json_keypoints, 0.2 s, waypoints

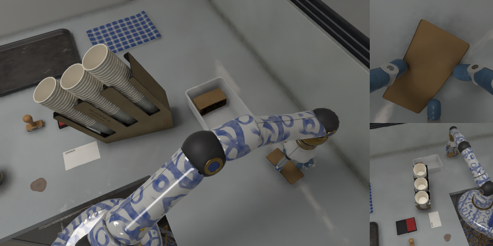R 525 -405 46, -1 0 -100, 81 -59 -1, 59, tips 0 -41 146, 29 21 145, -29 21 145. Base. Camera 114 -208 831, 48 20 -86, 35 -94 -3
{"arm": {"points": [526.2, -404.7, 166.0, 493.5, -381.6, 46.2, 557.3, -427.8, 45.8], "thumb": [0.0, -40.6, 146.5], "index": [28.6, 20.9, 144.9], "middle": [-29.2, 21.3, 145.4]}, "base": [0.0, 0.0, 0.000]}

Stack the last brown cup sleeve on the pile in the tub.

{"arm": {"points": [539.1, -370.7, 215.7, 510.1, -355.1, 96.0, 566.8, -384.4, 95.5], "thumb": [0.0, -30.4, 144.4], "index": [24.3, 14.5, 143.3], "middle": [-24.2, 14.1, 143.5]}, "base": [0.1, 0.0, 0.000]}
